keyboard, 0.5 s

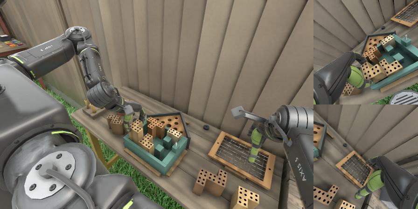R 312 403 313, 0 100 -2, 46 2 89, 96, tips 15 -12 123, 21 106 124, 4 106 125, -13 107 122, -28 104 102. L -87 457 463, 3 100 -2, -63 0 -78, 53, tips 15 -13 124, 24 -81 125, 6 -81 126, -10 -43 56, -22 -42 51. Base. Camera 593, 1 60 80, 100 -1 0

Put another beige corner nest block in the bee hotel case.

L> a2 f43 s2 i1 q1 x14
